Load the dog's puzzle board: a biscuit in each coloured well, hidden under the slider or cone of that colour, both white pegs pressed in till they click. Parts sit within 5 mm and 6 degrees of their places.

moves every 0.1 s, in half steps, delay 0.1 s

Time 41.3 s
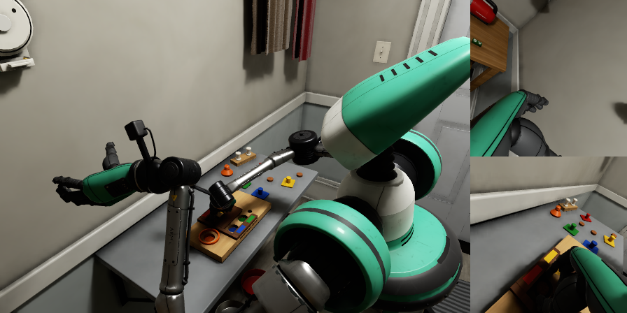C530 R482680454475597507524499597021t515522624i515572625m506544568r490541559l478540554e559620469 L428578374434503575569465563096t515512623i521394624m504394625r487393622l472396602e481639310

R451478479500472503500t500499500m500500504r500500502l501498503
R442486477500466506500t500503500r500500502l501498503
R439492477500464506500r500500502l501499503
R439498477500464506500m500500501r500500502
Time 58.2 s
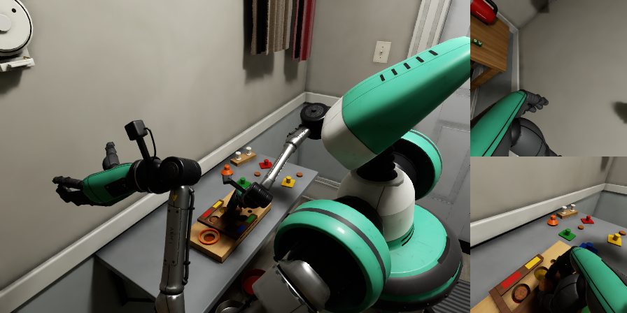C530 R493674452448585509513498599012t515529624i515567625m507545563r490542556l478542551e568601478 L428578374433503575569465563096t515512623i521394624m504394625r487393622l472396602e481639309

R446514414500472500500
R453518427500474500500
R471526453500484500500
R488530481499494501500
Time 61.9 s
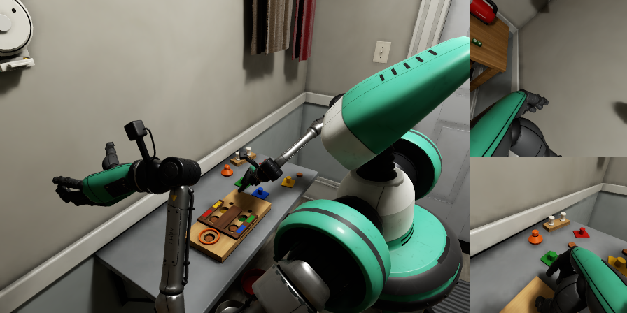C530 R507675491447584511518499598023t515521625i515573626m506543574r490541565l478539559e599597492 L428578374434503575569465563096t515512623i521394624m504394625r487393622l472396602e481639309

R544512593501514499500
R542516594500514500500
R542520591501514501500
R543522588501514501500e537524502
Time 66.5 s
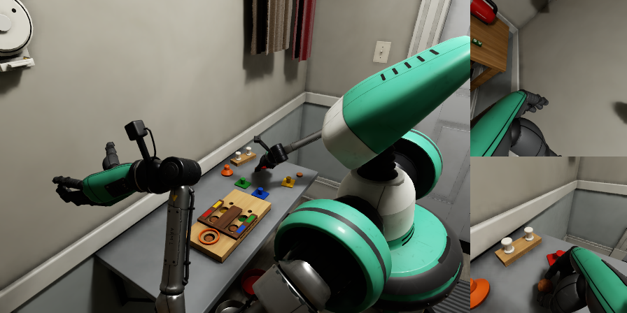C530 R527682536450584523539498592011t515528625i515566626m506544568r490540560l479539554e616604494 L428578374433503575569465563096t515512623i521394624m504394625r487393622l472396602e482639309

hold
Rm500500497l500501498
R496496490
R487488471m500501498r500501499l500501499
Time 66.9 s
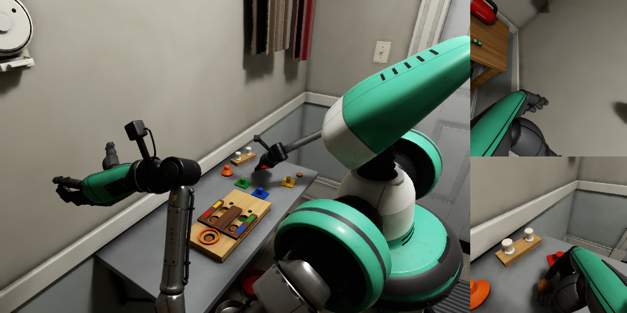C530 R527681536451584523539498592011t515528625i515565626m507544564r490541557l479540552e616604494 L428578374433503575569465563096t515512623i521394624m504394625r487393622l472396602e482639309

R476480449
R464474430
R457474417r500501499l500501500e459486499
R455478411e449486498
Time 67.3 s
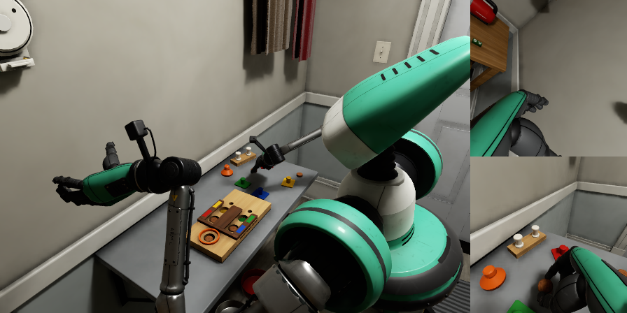C530 R521677524450584523539498592012t515528625i515565626m507545563r490542556l478541551e613603494 L429578374433503575569465563096t515512623i521394624m504394625r487393622l472396602e482639309

R455484409499502499500e441492494
R453488407e435496491
R452494406500500500500e428500487
R452500406e424504482
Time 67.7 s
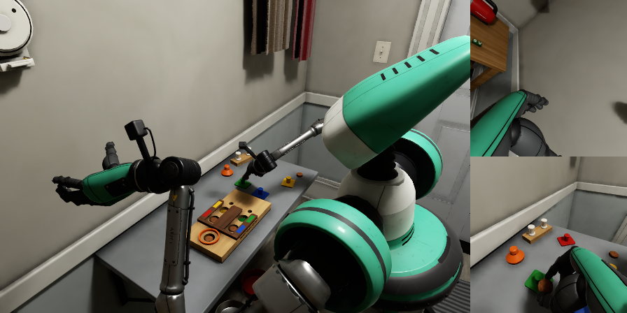C530 R511674505451584523540499592012t515528625i515565626m507545563r490543556l478542551e600601493 L428578374433503575569465563096t515512623i521394624m504394625r487393622l472396602e482639309

R451500407
R453502407
R453504407500502500500
R453508407
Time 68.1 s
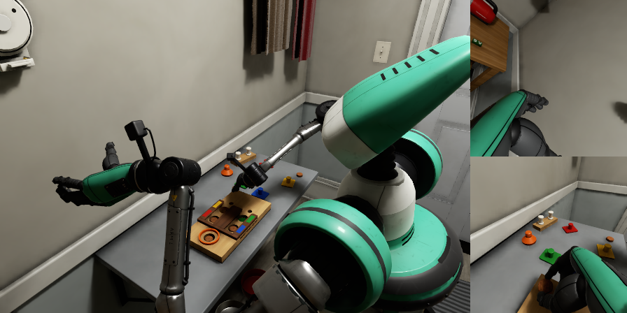C530 R501674485451584523540498592012t515528625i515565626m507545563r490543556l478542551e584602488 L428578374433503575569465563096t515512623i521394624m504394625r487393622l472396602e482639309

R456514413499500501500
R462520426
R474526448
R488530475
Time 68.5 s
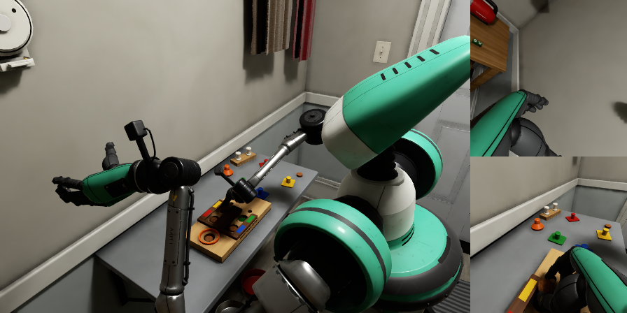C530 R492678468451584523541499591012t515528625i515565626m507545563r490543556l478542551e569607480 L428578374433503575569465563096t515512623i521394624m504394625r487393622l472396602e482639309

R497524494
hold
hold
hold
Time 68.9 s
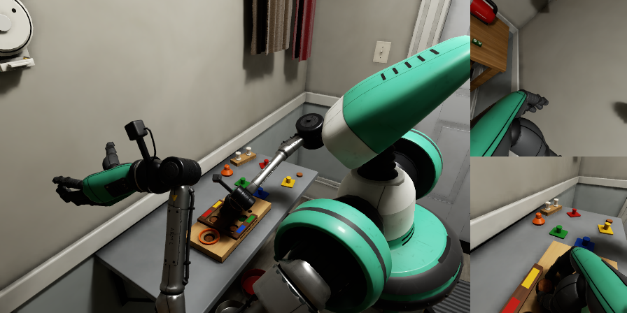C530 R491682466450584523541499591012t515528625i515565626m507545563r490543556l478542551e566609477 L428578374433503575569465563096t515512623i521394624m504394625r487393622l472396602e482639309

R500500500t500509498i501491498
Rt500503499i500497499
Rt500499500i500501500
Rt500498500i500501500
Rt500498500i500501500
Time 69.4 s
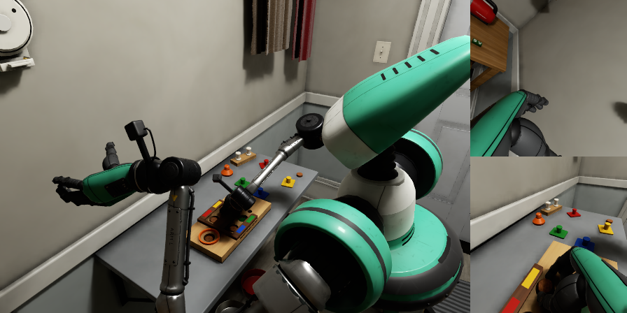C530 R491682466450584523541499591013t515528625i515567626m507545563r490543556l478542551e566609477 L428578374433503575569465563096t515512623i521394624m504394625r487393622l472396602e482639309

Ri500501500
Rt500497500i500502500
Rt500495500i501504500m500499504r500498502l500499501
Rt499495500i500504500m500499506r500498506l501498505
